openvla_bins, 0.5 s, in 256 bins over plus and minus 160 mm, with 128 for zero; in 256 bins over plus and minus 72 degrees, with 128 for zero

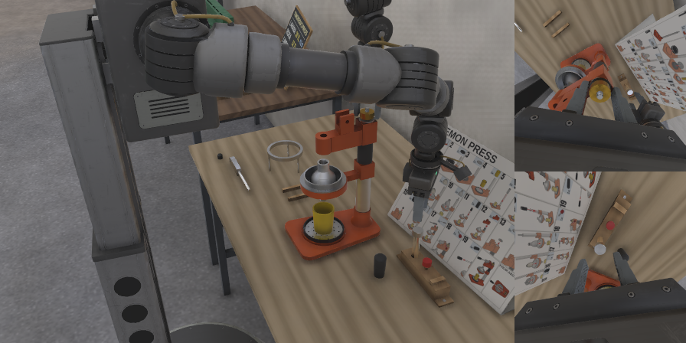R 382 89 1273, 7 84 54, -45 51 -74, 45. L 268 -145 1326, 6 84 54, 90 19 -40, 41. Base. Camera 973, -6 -84 -54

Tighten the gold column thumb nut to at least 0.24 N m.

128 128 128 128 128 128 105 128 128 128 122 42 72 95 128 128 128
